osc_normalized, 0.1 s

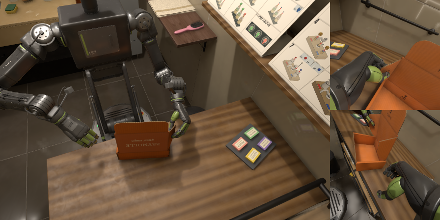R 441 -155 948, -12 18 -98, 81 58 0, 56, tips 15 11 124, 21 82 125, 4 82 125, -13 83 122, -27 85 110. L 577 176 972, 48 -69 -55, -84 -54 -6, 0, tips 15 -39 125, 21 -53 125, 4 -51 126, -12 -50 121, -28 -49 110. Base. Camera 963 -26 1734, -55 23 -81, 35 93 3

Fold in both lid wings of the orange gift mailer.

[0.023, 0.131, 0.013, -0.023, -0.016, 0.000, -0.18, 0.000, 0.000, 0.000, 0.000, 0.000, 0.000, 0.000, 0.000, 0.000, 0.000, 0.000, 0.000, 0.000, 0.000, 0.000, 0.020, -0.002, 0.000, 0.001, 0.001, 0.107, 1.00, 0.000, 0.000, 0.000, 0.000, 0.000, 0.000, 0.000, 0.000, 0.000, 0.000, 0.000, 0.000, 0.000, 0.000, 0.000, 0.000, 0.000, 0.000]
